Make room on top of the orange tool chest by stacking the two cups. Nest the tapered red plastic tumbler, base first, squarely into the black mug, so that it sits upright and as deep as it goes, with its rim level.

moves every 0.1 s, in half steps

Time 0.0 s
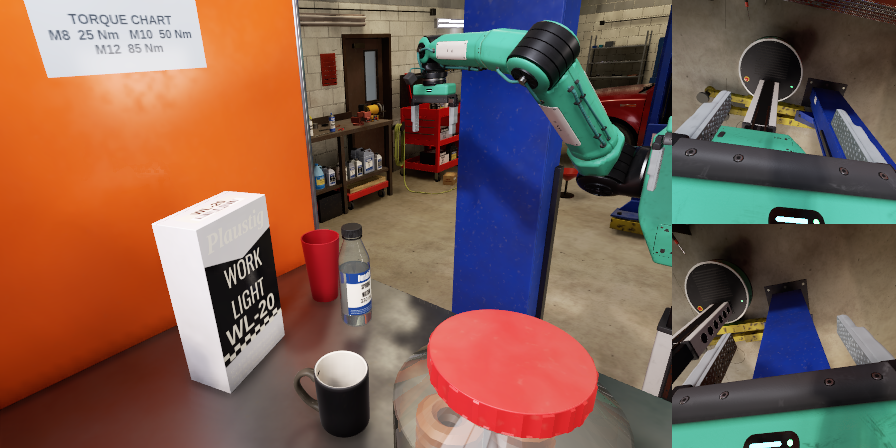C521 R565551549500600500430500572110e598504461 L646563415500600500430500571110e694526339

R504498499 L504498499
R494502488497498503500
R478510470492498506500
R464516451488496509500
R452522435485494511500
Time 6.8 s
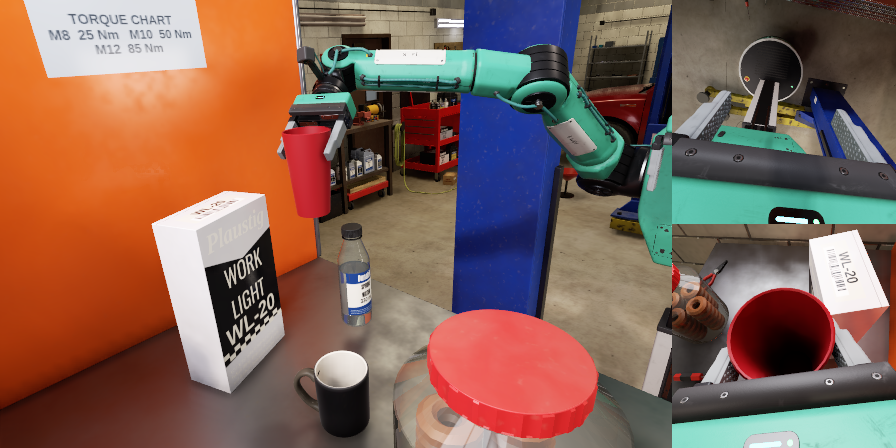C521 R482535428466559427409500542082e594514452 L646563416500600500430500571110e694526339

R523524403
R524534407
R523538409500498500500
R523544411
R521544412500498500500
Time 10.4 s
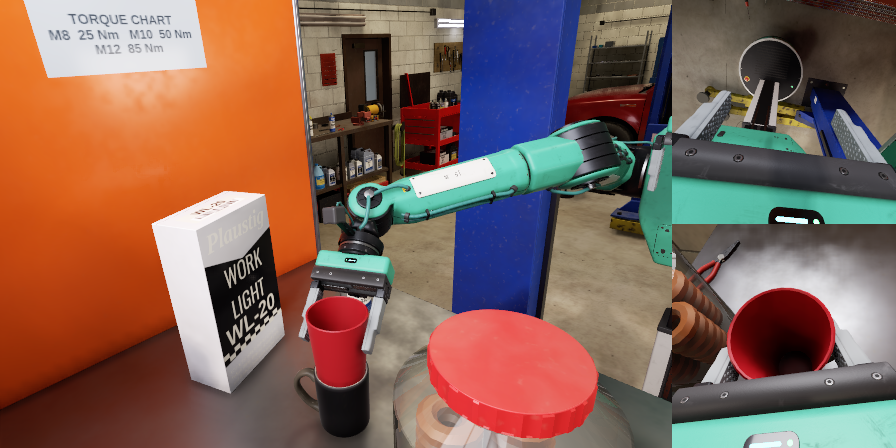C521 R491587366469559425408500539082e600543424 L646563415500600500430500571110e694526339

hold
hold
hold
R505494503
R509478514
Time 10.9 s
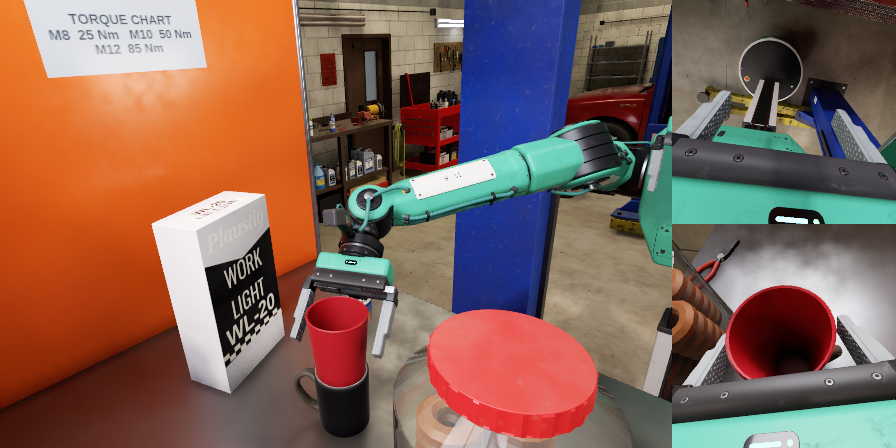C521 R491588366469559425408501539110e601543424 L646563415500600500430500571110e694526339

R514460526
R519442533
R521432540
R522426544e513452513
R522424546
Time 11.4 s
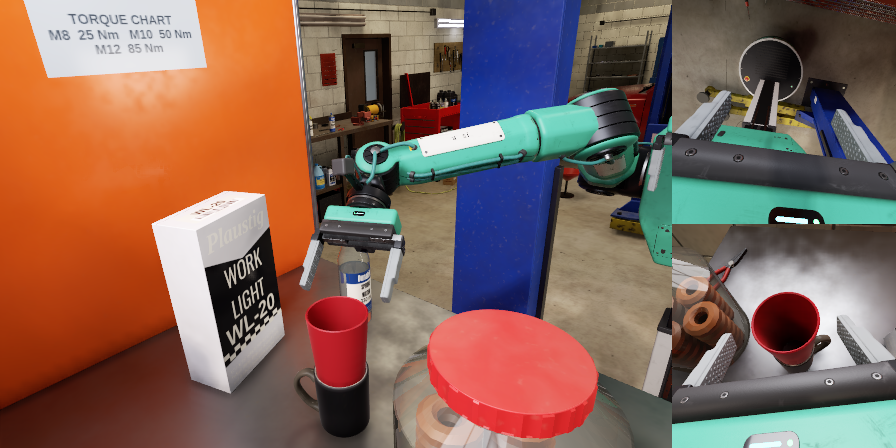C521 R495573376469559425408500539110e606531425 L646563415500600500430500571110e694525339

R519430543
R517444535
R512468517
hold
R502498500
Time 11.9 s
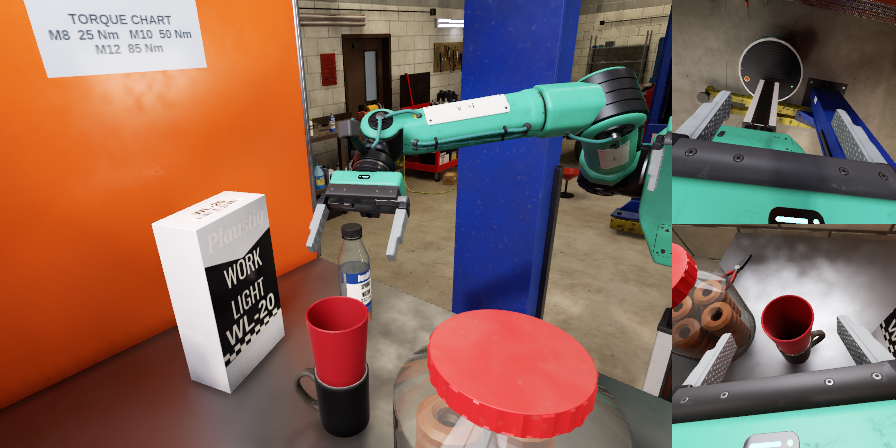C521 R498561383469559425408501539110e610524427 L646563415500600500430500571110e694526339

hold
hold
hold
hold
R506496501
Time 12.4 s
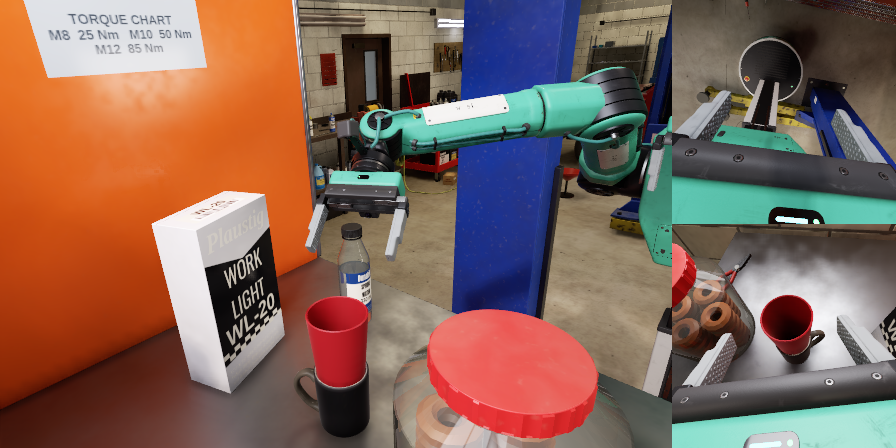C521 R498561383469559425408501539110e610524427 L646563415500600500430500571110e694526339

hold
R504498501
hold
hold
hold
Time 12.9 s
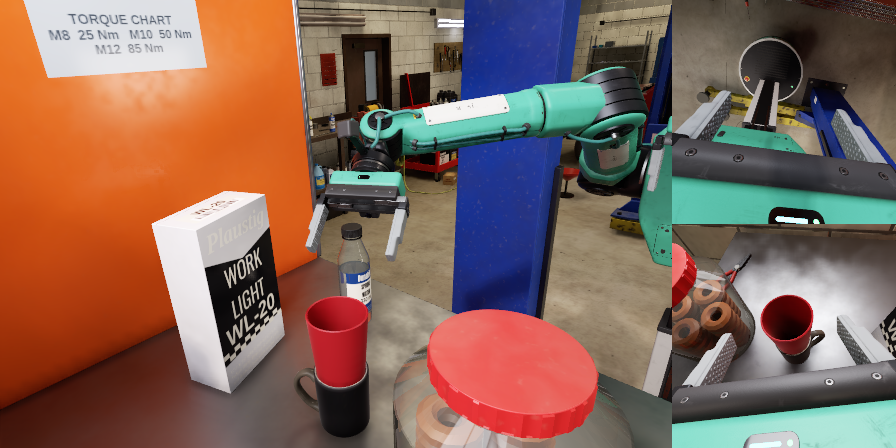C521 R498561383469559425408501539110e610524427 L646563415500600500430500571110e694526339

hold
hold
hold
hold
hold
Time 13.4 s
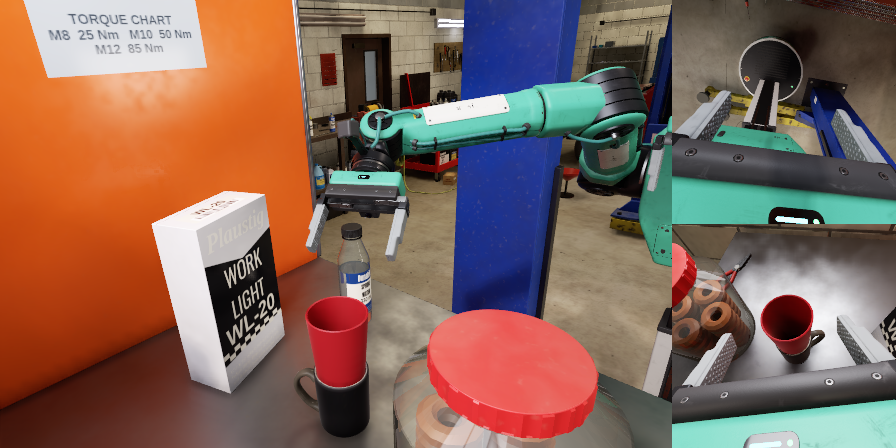C521 R498561383469559425408501539110e610524427 L646563415500600500430500571110e694526339

done
